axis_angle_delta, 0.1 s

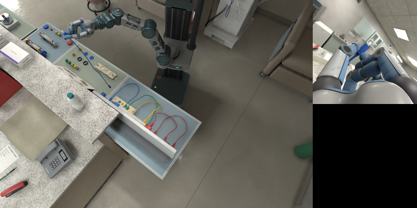R 554 -492 1503, 82 -52 25, -54 -84 2, 3, tips 0 -27 166, -17 0 124, 0 -4 144, 23 0 95. Base. Camera 1149 227 2247, -39 -14 -91, -29 96 -3

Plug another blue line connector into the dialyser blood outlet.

position: 0.0 0.0 0.0; gripper: 0.0; thumb: 0.0 1.8 -0.6; index: -0.4 0.0 -0.4; middle: 0.0 -1.4 -1.3; ring: 0.1 0.0 0.4
base: 0.0 0.0 0.0
